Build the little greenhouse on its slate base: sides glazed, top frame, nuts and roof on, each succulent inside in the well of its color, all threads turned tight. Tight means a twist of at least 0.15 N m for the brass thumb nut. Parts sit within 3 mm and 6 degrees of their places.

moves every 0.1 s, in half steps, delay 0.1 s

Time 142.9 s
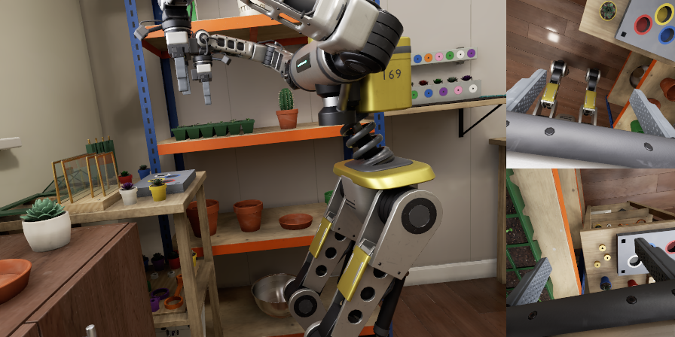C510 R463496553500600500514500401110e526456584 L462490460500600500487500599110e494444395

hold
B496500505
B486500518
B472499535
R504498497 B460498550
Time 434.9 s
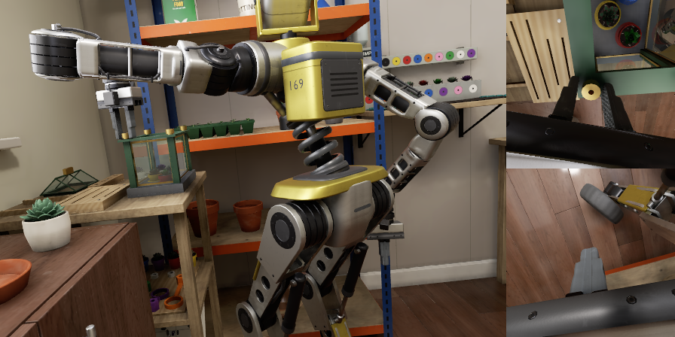C510 R593635497496599486400497506000e619524466 L414515478500600500596500472031e417472406

hold
L500500500500548500485
L500500500500594500500
L500502500500608500500e500498502
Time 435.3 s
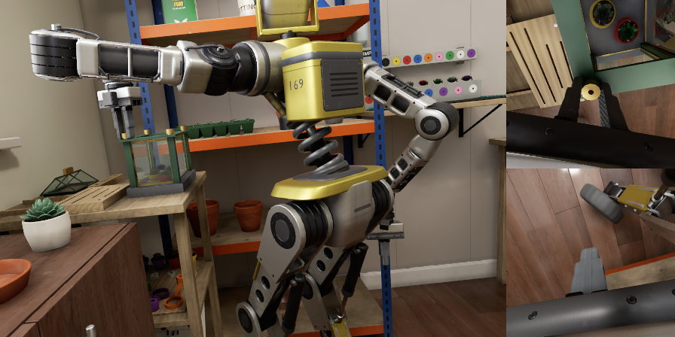C510 R593635497496599486400497506000e619524466 L414515478500600500592500460023e417472406

L500502500500610500500
L500502500500610500500
L500502500500610500493
L500502500500610500504
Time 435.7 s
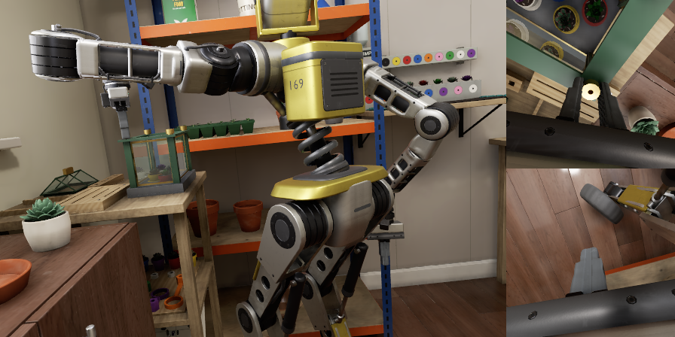C510 R593635497496599486400497506000e619524466 L414515478500600500524500403021e417472406

L500502500500612500500e502492500
L500502500500612500500
L500502500500610500500
L500502500500610500500
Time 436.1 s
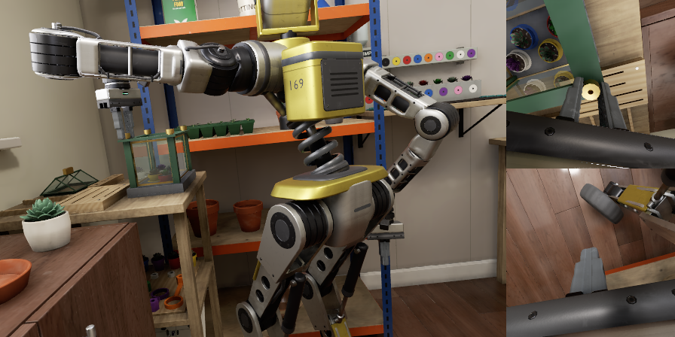C510 R593635497496599486400497506000e619524466 L414515478500600500444500417021e417471406

L500502500500610500500
L500502500500610502500
L500502500500610502500
L500502500500612500500
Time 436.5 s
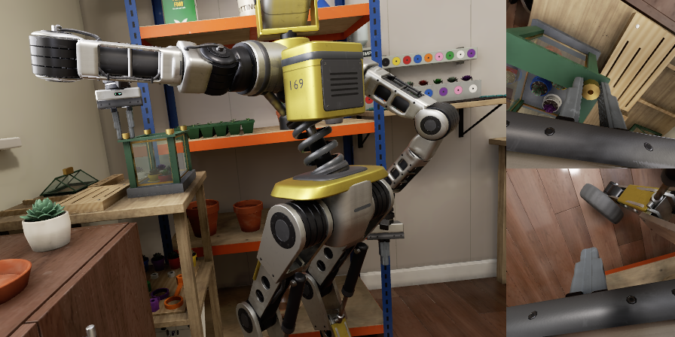C510 R593635497496599486400497506000e619524466 L414515478500600500401500485021e417472406

L500502500500612500500
L500502500500610500500e502496498
L500502500500610500500
L500502500500610500500
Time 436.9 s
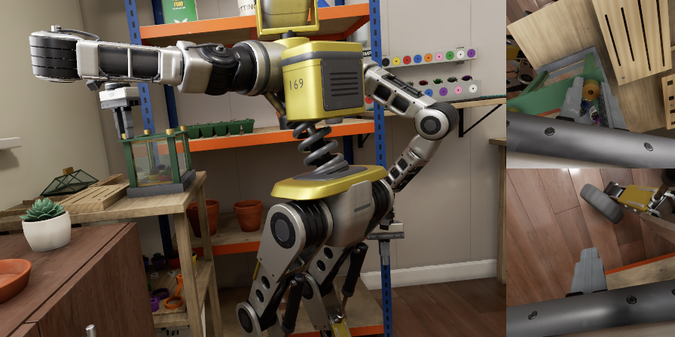C510 R593635497496599486400497506000e619524466 L414515478500600500422500563021e417472406

L500502500500610500500
L500502500500610500500
L500502500500612500500
L500502500500612500500
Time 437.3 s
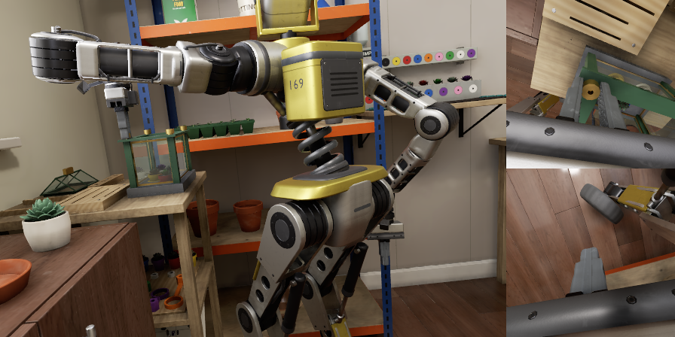C510 R593635497496599486400497506000e619524466 L414515478501600500494500600021e416473407

L500502500500610502500e502498498
L500502500500610502500
L500502500500610500500
L500502500500610500500
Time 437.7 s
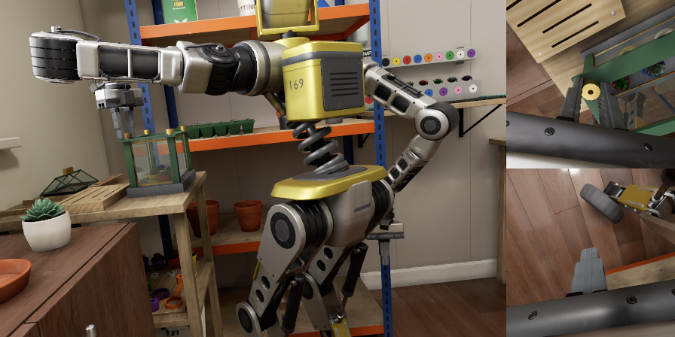C510 R593635497496599486400497506000e619524466 L414515478500600500562500579021e416473407

L500502500500604500500
L500502500500566500500
hold
hold
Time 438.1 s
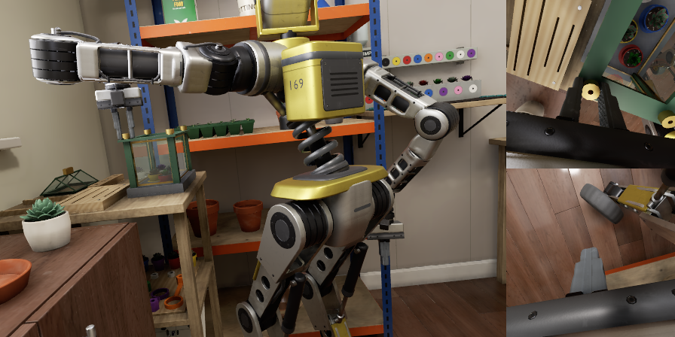C510 R593635497496599486400497506000e619524466 L414515478500600500598500520021e416473407

hold
L500502500500454500510e502492500
L500502500500408500500
L500502500500390500500
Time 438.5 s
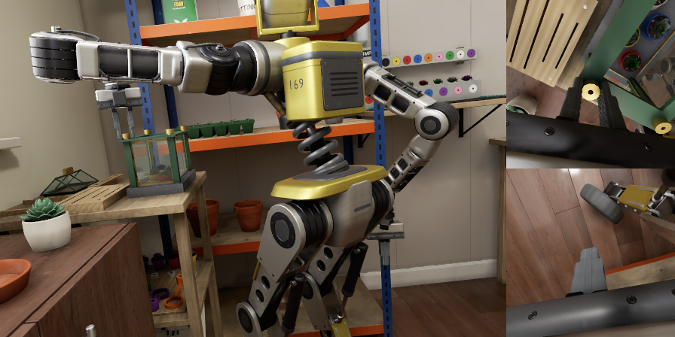C510 R593635497496599486400497506000e619524466 L414515478500600500595500532021e416473406

L500500500500388500500
L500500500500388500500
L500500500500390500500
L498500500500390500500
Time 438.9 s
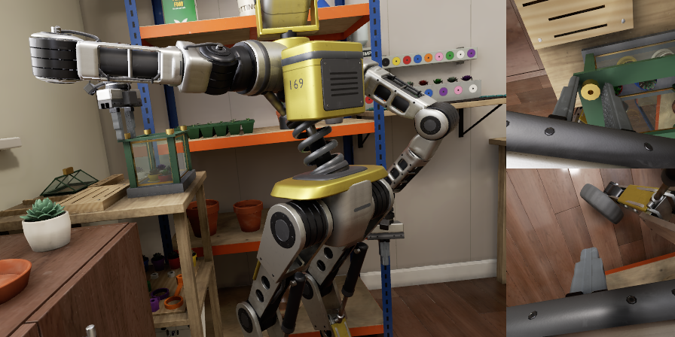C510 R593635497496599486400497506000e619524466 L414516478500600500531500595031e416473407

L498500500500390500500e502494498
L500500500500390500500
L500500500500390500500
L500500500500388500500
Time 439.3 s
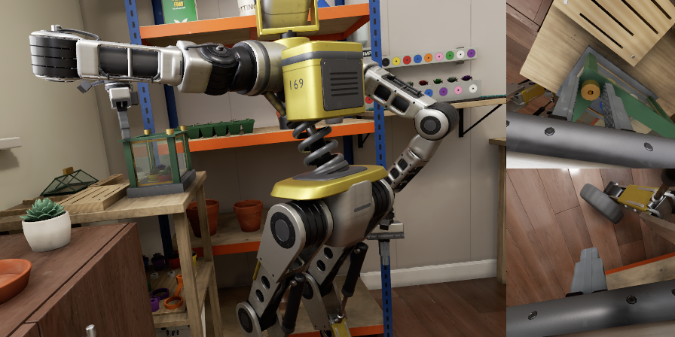C510 R593635497496599486400497506000e619524466 L414516478500600500451500587031e416472407

L500500500500388500500
L500500500500390500500
L500500500500390500500e502496498
L500500500500390502500
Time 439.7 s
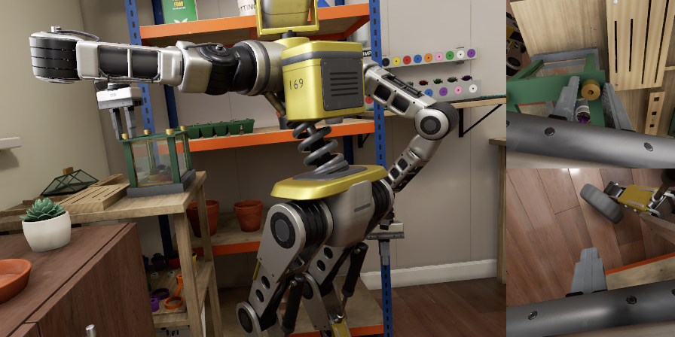C510 R593635497496599486400497506000e619524466 L414516478500600500403500522031e416473407

L500500500500390502500
L500500500500390500500
L500500500500390500500
L500500500500390500500e502494498
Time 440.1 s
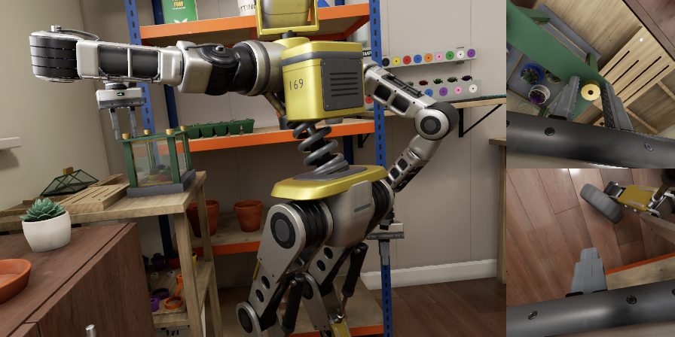C510 R593635497496599486400497506000e619524466 L414515478500600500412500452031e416472407

L500500500500390500500
L500500500500388500500
L500500500500388500500
L500500500500390500500
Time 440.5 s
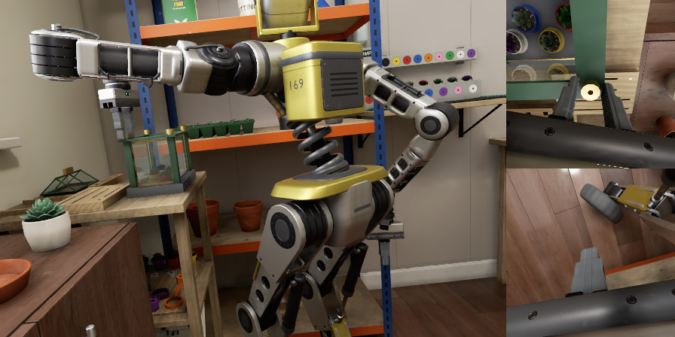C510 R593635497496599486400497506000e619524466 L414515478500600500487500401031e417472407

L500500500500390500500
L500500500500390500500e502494498
L500500500500390500500
L500500500500390500500
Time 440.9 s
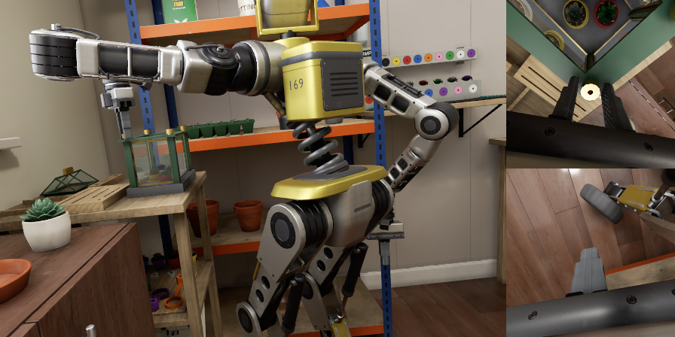C510 R593635497496599486400497506000e619524466 L414515478500600500564500423031e417472406

L500502500500398500500
L500500500500436500500
L500500500500476500500
hold
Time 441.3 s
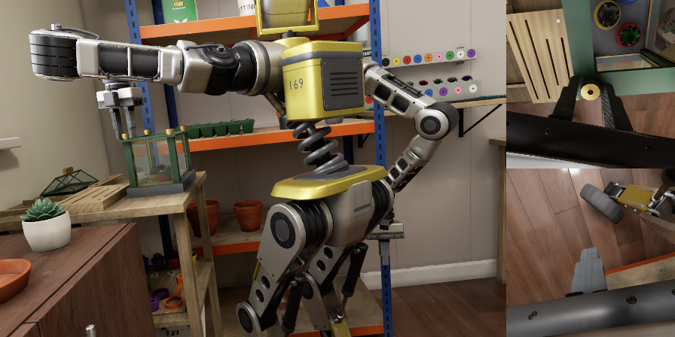C510 R593635497496599486400497506000e619524466 L414515478500600500596500472031e417472406

hold
L500500500500544500469
L500500500500588500500
L500500500500604500500
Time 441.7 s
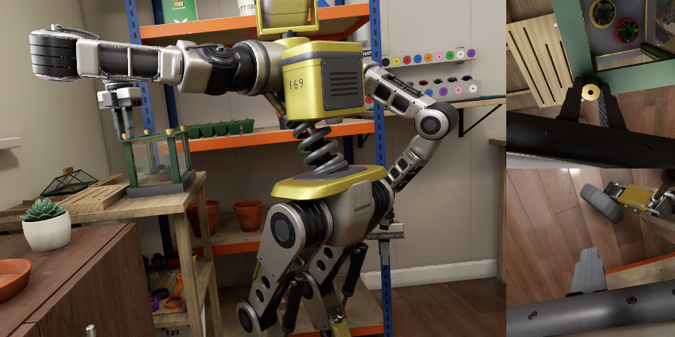C510 R593635497496599486400497506000e619524466 L414516478500600500588500452021e417472406

L500500500500604500500e502492500
L500500500500604500500
L500500500500604500500
L500500500500604500500
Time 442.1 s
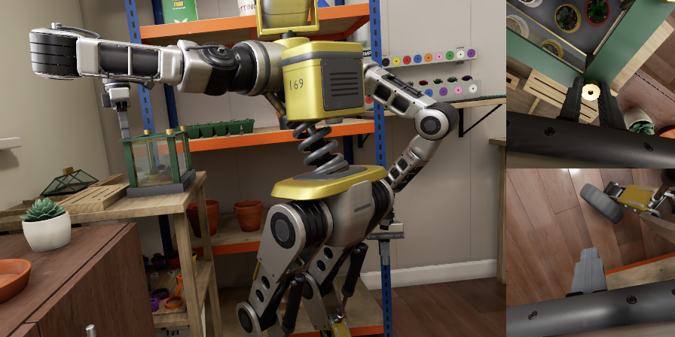C510 R593635497496599486400497506000e619524466 L414516478500600500529500404020e417471406

L500500500500604500500
L500500500500604500500
L500500500500604500500
L500500500500604500500
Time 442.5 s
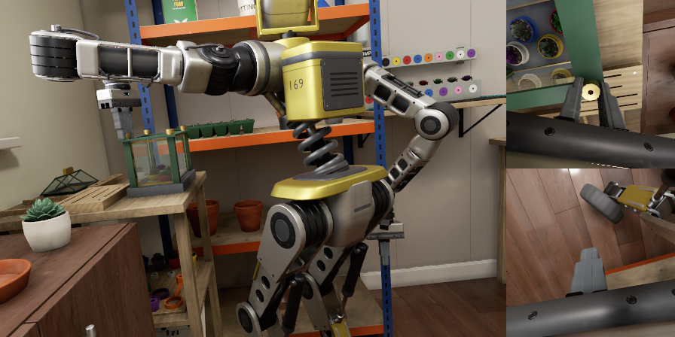C510 R593635497496599486400497506000e619524466 L414516478500600500462500408020e417472407

L500500500500604500500e502496498
L500502500500604500500
L500502500500604500500
L500502500500604500500
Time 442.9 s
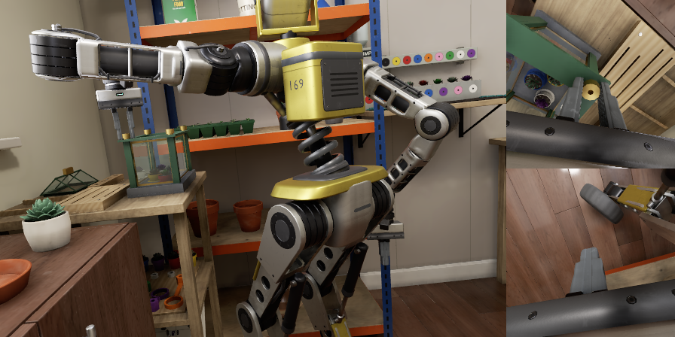C510 R593635497496599486400497506000e619524466 L414516478500600500405500470020e417472406

L500502500500606500500
L500502500500606500500
L500502500500606500500
L500502498500606500500e502498498
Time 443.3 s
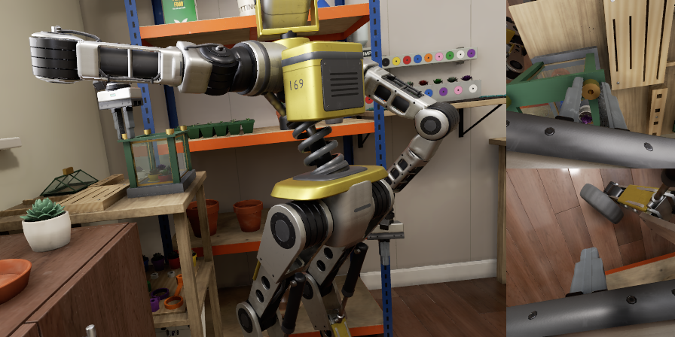C510 R593635497496599486400497506000e619524466 L414516478500600500411500546022e416473407

L498502498500598500500
L498502500500562500500
L498502500500524500500
hold
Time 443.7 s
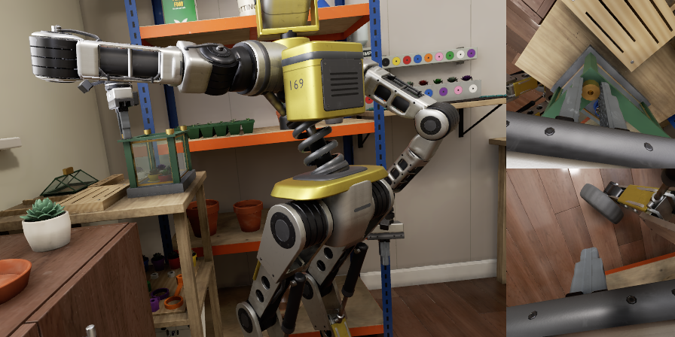C510 R593635497496599486400497506000e619524466 L414516478500600500450500586021e417472406

L500502500
L500502500500506500500
L500502500500544500500
L500502500500578500500
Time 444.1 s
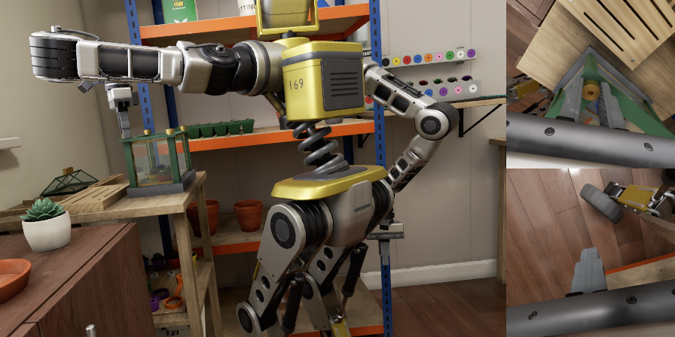C510 R593635497496599486400497506000e619524466 L414516478500600500456500590021e417472406

L500502500500560500500
L498502500500524500500
hold
hold
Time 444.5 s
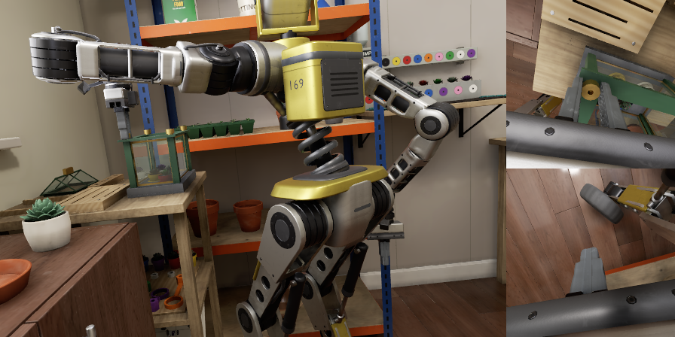C510 R593635497496599486400497506000e619524466 L414516478500600500488500599022e416473407

L500502500500500500510
hold
hold
hold
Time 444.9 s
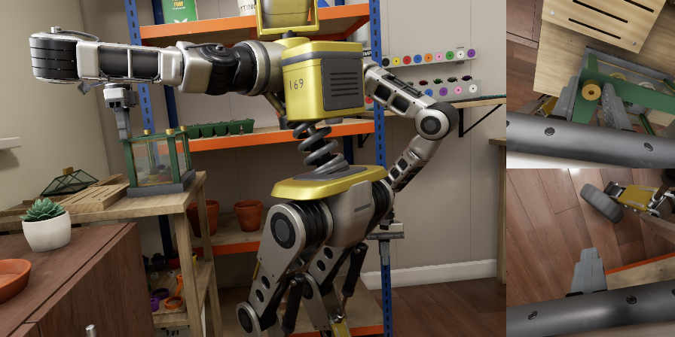C510 R593635497496599486400497506000e619524466 L414516477500600500489500599031e416473406

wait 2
L498476502
L498452502
L500448502e501476504
L502462500
